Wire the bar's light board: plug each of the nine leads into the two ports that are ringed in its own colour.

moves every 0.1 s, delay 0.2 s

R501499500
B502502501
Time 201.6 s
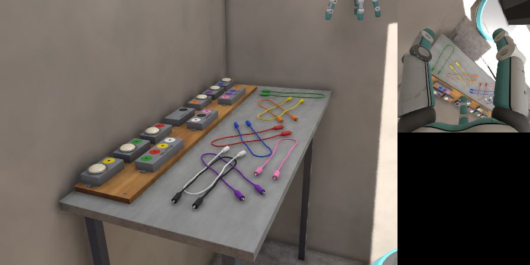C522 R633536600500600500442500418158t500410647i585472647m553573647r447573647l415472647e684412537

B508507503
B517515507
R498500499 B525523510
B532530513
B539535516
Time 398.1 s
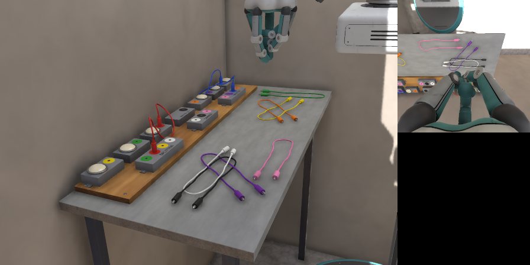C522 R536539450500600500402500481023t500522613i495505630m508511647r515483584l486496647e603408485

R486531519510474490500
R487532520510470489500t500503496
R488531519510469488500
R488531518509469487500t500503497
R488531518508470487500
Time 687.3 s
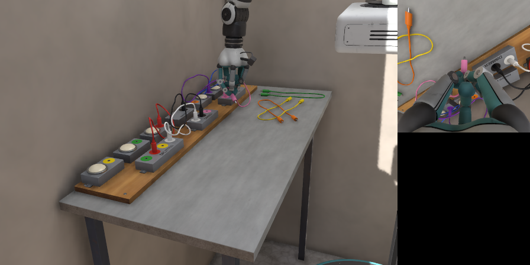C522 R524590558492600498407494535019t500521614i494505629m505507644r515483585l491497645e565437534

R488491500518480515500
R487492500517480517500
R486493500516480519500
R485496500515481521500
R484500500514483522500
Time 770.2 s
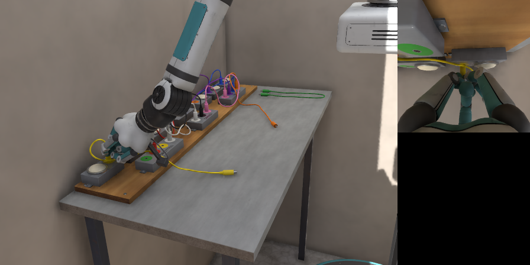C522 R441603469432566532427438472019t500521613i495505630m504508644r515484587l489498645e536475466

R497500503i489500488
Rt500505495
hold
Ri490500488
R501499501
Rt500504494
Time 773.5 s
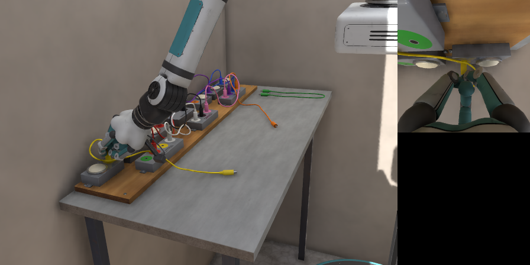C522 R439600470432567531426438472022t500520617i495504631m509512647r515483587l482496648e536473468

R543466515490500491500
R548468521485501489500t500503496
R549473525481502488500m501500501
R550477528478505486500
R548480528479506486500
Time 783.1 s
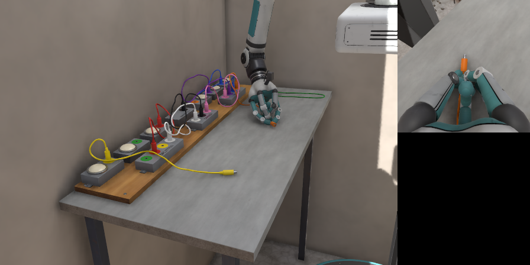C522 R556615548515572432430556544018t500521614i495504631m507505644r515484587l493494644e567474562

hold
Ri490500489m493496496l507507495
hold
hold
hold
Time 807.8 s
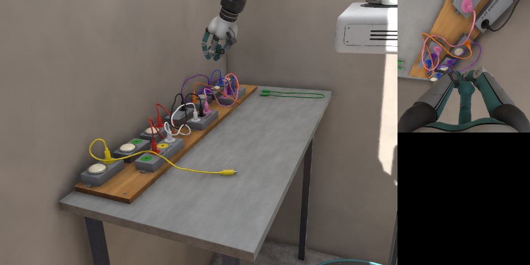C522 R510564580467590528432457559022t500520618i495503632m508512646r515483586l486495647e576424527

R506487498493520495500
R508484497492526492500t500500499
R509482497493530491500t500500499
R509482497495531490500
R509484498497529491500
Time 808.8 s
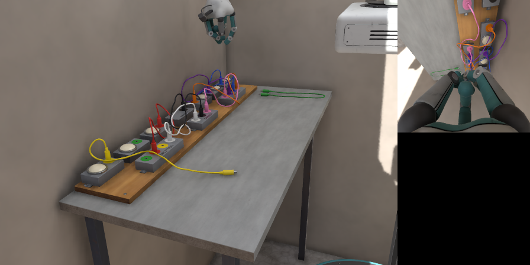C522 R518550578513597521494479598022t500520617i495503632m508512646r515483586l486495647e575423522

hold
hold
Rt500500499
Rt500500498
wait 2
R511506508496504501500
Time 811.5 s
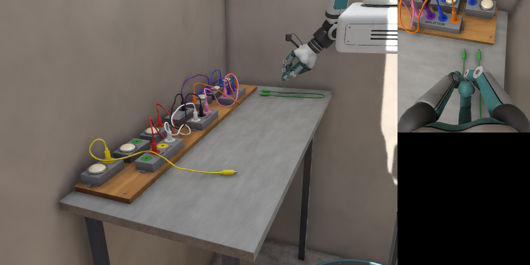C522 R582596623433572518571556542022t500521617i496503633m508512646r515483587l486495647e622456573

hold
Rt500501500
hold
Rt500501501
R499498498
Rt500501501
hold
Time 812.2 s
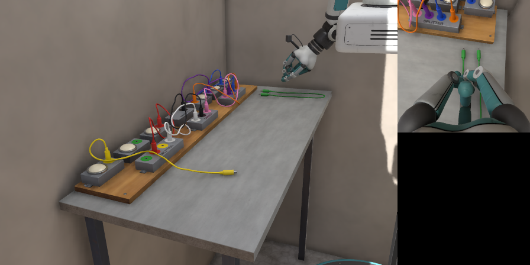C522 R581596623433572518571556541022t500520617i495503632m508512646r515483586l486495647e622457573

hold
Rt500500498
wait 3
Rt500501500
hold
hold
R497502500500501500500t500501501
R492506501500502500500
R485512502500503500500
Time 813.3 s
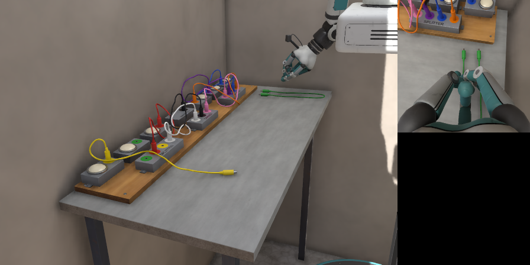C522 R581596623433572518572556541022t500520617i495503632m508512646r515483586l486495647e622457573

R480517503500504500500
R479519504t500500499
R479519504t500500498
R482520503501500500500
R485521502501499500500t500501499
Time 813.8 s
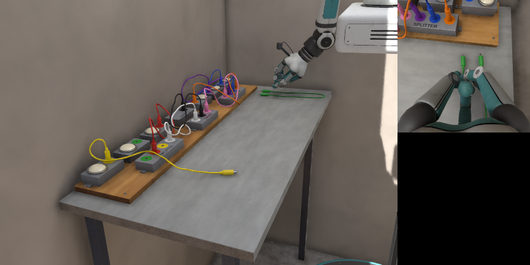C522 R572605625434572521573557538022t500521617i496503633m508512646r515483587l486495647e616463576

R491517501501498500500
R497511500t500501500
R501506499
R501504499t500501501
Rm500502502l499502500
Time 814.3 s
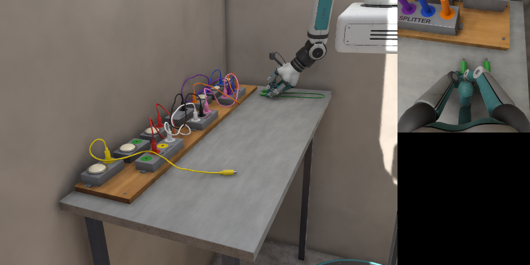C522 R567613626433572520573556540022t500520617i495503632m508511646r515483586l487495647e611473579

Rm500504503l497505501
Rm499507504l496508501
R500502498t500500498m499510504l494510501
Rm498512503l493512501
Rm498514503l492512501
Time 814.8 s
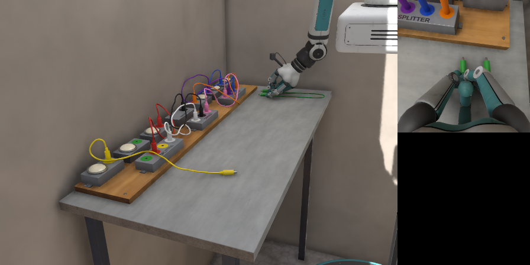C522 R567614626433572520572556540021t500521617i496503633m509509647r515483587l488494646e612473579

Rt500507488i492501492m493492496l510504497
Rt500507486i488502487m489486490l516505490
hold
R500501499i489501488m491494493l508507493
Ri490501488m491496494
hold
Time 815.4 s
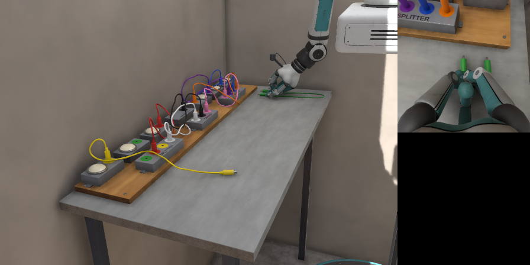C522 R567615626433572520573556539019t500522612i494505630m507505645r515483584l493495644e612474579

Ri490501488m492496495
hold
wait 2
R500497499
R500493497
R500486486498500500500
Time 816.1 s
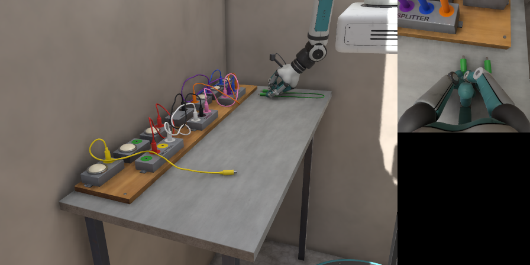C522 R567615626433572520573556540020t500522611i494505629m507505644r515483584l493495644e611474579

R500480472496499500500
R498472458494498499500
R497468448493497499500
R496467444493495499500
R495468443492492499500
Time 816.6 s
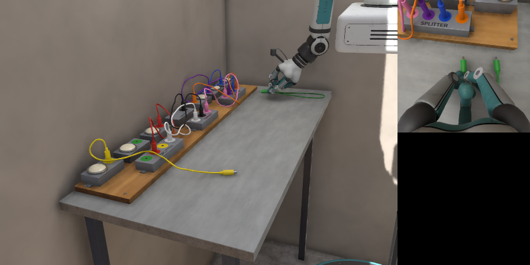C522 R566607616434573516573558537020t500522610i494505629m507507645r515483584l492497644e611463576

R494469443492488498500
R493470442492485497500
R491471442492482496500
R490472442493479494500
R488473442494474492500
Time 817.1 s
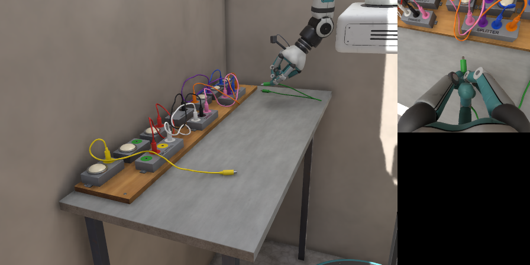C522 R563590586436576495568560541020t500522610i494505629m507507645r515483584l492497644e607444565

R487474443496470491500
R486477447499468490500
R486480451501467489500
R487482456503466489500
R487483460505466490500
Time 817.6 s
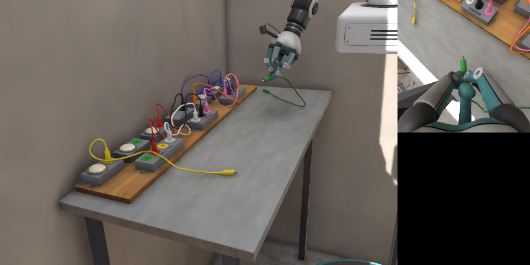C522 R557577555458583464552555565020t500522611i493506628m507507645r515483584l492497644e596428548

R487485463508467491500
R487487464509468491500
R487488466510468492500
R487489467511468493500
R488490468512468494500
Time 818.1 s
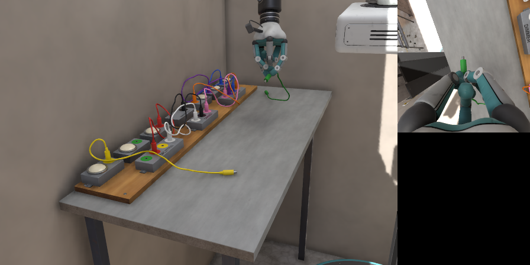C522 R551569534499592461512539591020t500522611i494505629m507507645r515483584l492497644e584420527

R488490469513468496500
R487490470514469497500
R486491471514469498500
R485492471514469500500
R485492471515469502500
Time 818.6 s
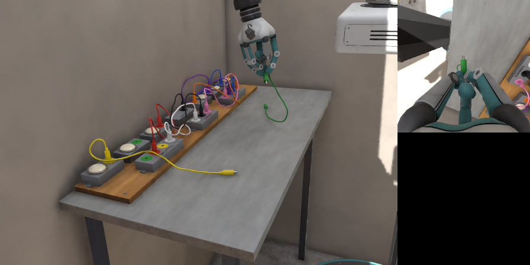C522 R544564518524597492460518590020t500522610i494505629m507507645r515483584l492497644e579416506

R485493470515469503500
R484494470515470505500
R481494471515470507500
R478494471515470508500
R473496470514470510500
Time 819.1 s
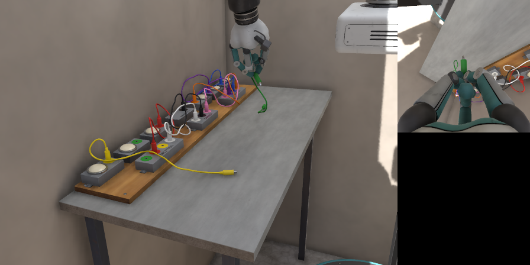C522 R535561503515594531417494556020t500522611i493506628m507507645r515483584l492497644e579415489

R468497469513471513500
R460500470511472515500
R452502472508474516500
R445507480505481515500
R441510488502487514500
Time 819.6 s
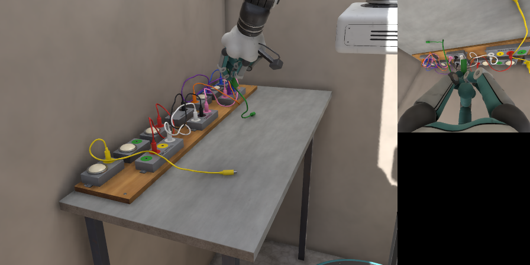C522 R517559487474581552405468502020t500522611i494506629m507507645r515483584l492497644e578418475

R439514499500494512500
R439516507499499510500
R440518515498503509500
R442519519498506507500
R449518522498507506500
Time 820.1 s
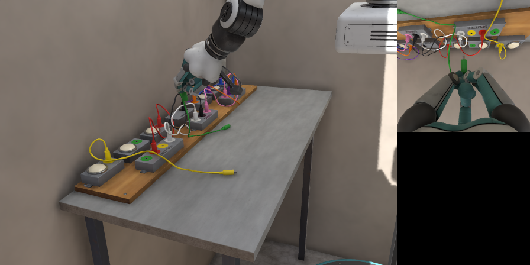C522 R485565481446570547416448482020t500522610i494506629m507507645r515483584l492497644e562430470

R458516523499506505500
R469513521499505504500
R478509518499504503500
R489504511
R497501505500501501500
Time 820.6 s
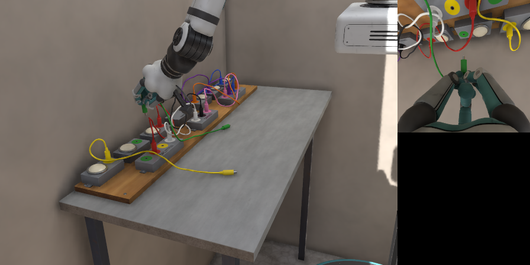C522 R460574490445566551420440491020t500522610i494505629m506507645r515483584l492497644e547446473

hold
R502498501500500501500
hold
hold
hold
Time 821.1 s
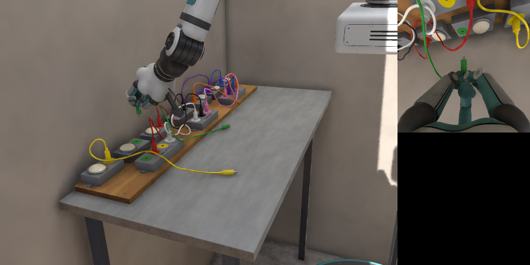C522 R457575493444565552422438493020t500522611i493506628m506507645r515483583l492497644e545448474

hold
R502499502
R503499502
hold
hold
hold
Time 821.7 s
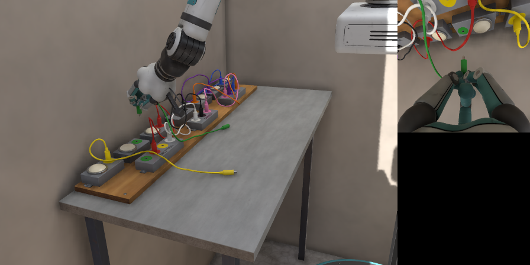C522 R457575493444565552422438493020t500522611i493506629m506507645r515483584l492497644e545448474

hold
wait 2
R497499506500501501500
R492500510500502502500
R488503513501501503500
R488506514502500503500
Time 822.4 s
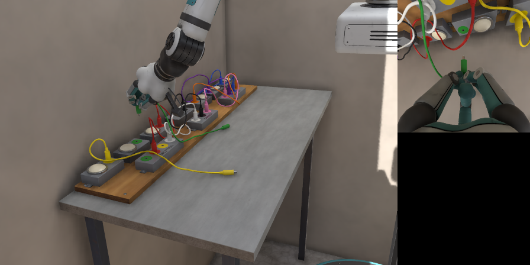C522 R456575495444564553422438494020t500522611i493506629m506507645r515483584l492497644e545448475

R492510511502500502500
R495512508501500502500
R499518504
R501524502
R501526500
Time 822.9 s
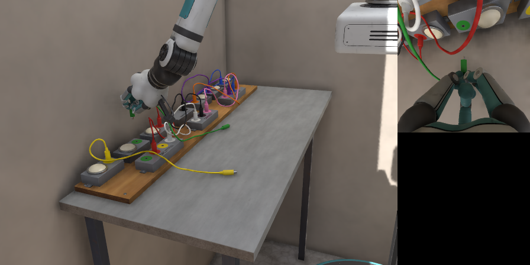C522 R451581500442561554425435493020t500522610i494506629m506507645r515483584l492497644e541455477

R501524500
R504519498
R506514497
R506510497
R504508498
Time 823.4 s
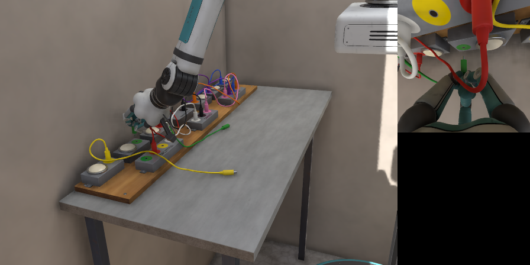C522 R451593500442561554425435493020t500522610i494506629m506507645r515483584l492497644e536465476

R503506499
R502505499
R502503500
R502502500
R502502500
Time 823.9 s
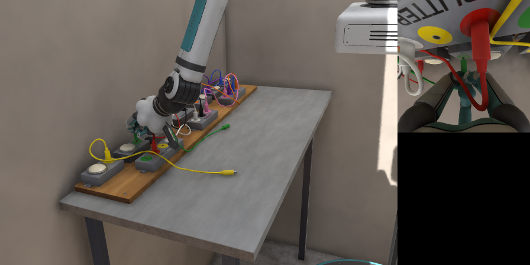C522 R452597499442561554425435493021t500522611i493506628m506508645r515483583l492497644e535469475

hold
hold
hold
R501504502498500497500
R501508503495500495500
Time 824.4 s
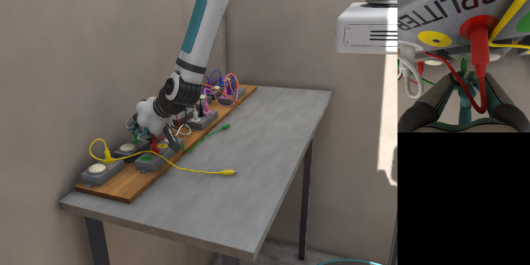C522 R452598498442561554425435493021t500522611i493506629m506508645r515483584l492498644e535469475

R502510502496500496500
R503511501
R504511499
R504513500t500505491
R504512501t500505492
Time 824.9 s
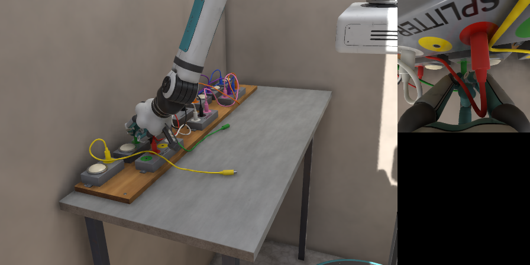C522 R452600498445565552422437495022t500522610i494506629m503511645r515483584l489501644e535470476

R503511502499500498500
Ri490500488
hold
R502508503
R500501504
R498494505
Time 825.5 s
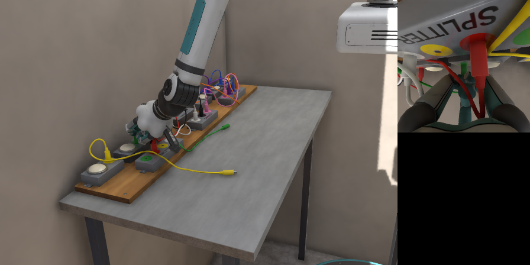C522 R453601498444565552422437495024t500522610i494506629m500515645r515483583l486505644e535471475

R498494505
Rm495492495l510504495
R501498502m492494495l507507495
Rm492495495
Rt500501503i494498496m503504500l493498500
